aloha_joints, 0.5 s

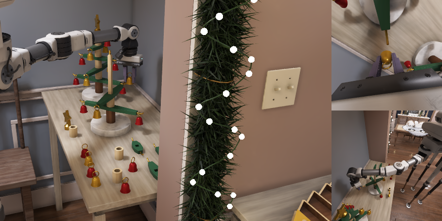R joints -28 89 88 35 91 90 148, 936 123 173, 0 -2 -100, -42 91 -1, 28. Torso joints 679. Base. Camera -274 -1118 800, 70 59 -41, 66 -75 4
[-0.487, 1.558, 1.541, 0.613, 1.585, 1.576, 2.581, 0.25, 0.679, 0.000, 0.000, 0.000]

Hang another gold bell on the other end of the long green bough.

[-0.569, 1.529, 1.554, 0.763, 1.598, 1.547, 2.591, 0.01, 0.679, 0.000, 0.000, 0.000]
